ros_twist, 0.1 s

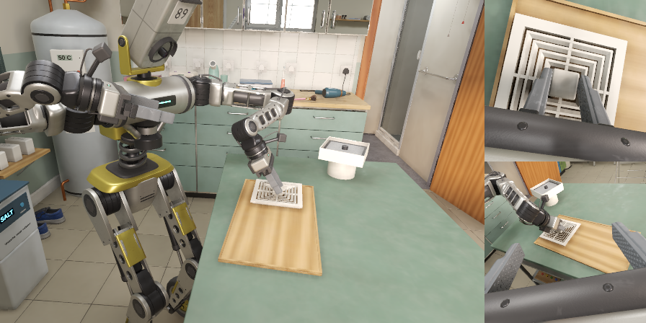R 350 -183 1163, 38 87 -31, 92 -40 0, 110. L 435 182 877, 47 28 -84, 50 -87 0, 33. Base. Camera 897 -596 1334, -57 73 -39, 78 63 4

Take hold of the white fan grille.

right_twist: {linear: {x: 0.000, y: 0.000, z: 0.000}, angular: {x: 0.00, y: 0.00, z: 0.00}}
right_gripper: {position: 0.110}
left_twist: {linear: {x: 0.009, y: 0.038, z: 0.141}, angular: {x: 0.00, y: 0.00, z: -0.07}}
left_gripper: {position: 0.023}
cmd_vel: {linear: {x: 0.000, y: 0.000}, angular: {z: 0.00}}
